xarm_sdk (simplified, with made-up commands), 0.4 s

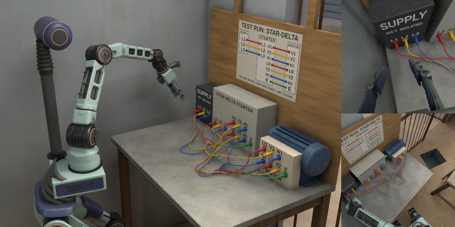R 595 349 180, 50 11 -86, 19 -98 -1, 60. Base. Camera -119 -1635 949, 29 88 -38, 95 -32 -1
arm.set_servo_cartesian([594.8, 349.2, 180.5, -179.1, -30.9, 10.6])
arm.set_gripper_position(372)
base.move(0.0, 0.0, 0.0)

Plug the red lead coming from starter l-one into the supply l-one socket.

arm.set_servo_cartesian([587.9, 347.8, 187.2, -179.8, -30.5, 11.1])
